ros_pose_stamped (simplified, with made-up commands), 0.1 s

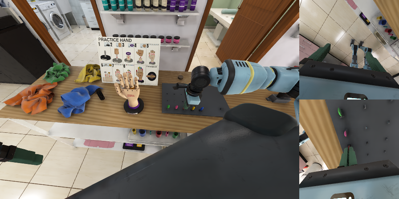R 394 -352 844, 0 0 -100, 88 -48 0, 3. L 327 263 1032, 0 0 -100, 0 -100 0, 110. Base. Head -24 51. Camera 181 -31 1312, 57 -26 -78, -41 -91 0
right_pose: {position: {x: 0.3943, y: -0.3522, z: 0.8445}, orientation: {x: -0.861, y: -0.509, z: -0.001, w: 0.000}}
right_gripper: {position: 0.0026}
left_pose: {position: {x: 0.3273, y: 0.2634, z: 1.0324}, orientation: {x: 1.000, y: 0.001, z: 0.000, w: 0.000}}
left_gripper: {position: 0.1100}
base: {forward: 0.0000, left: 0.0000, turn_left: 0.000}
head: {pan: -0.421, tilt: 0.891}

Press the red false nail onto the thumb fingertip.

right_pose: {position: {x: 0.3943, y: -0.3522, z: 0.8795}, orientation: {x: -0.860, y: -0.510, z: -0.002, w: 0.000}}
right_gripper: {position: 0.0004}
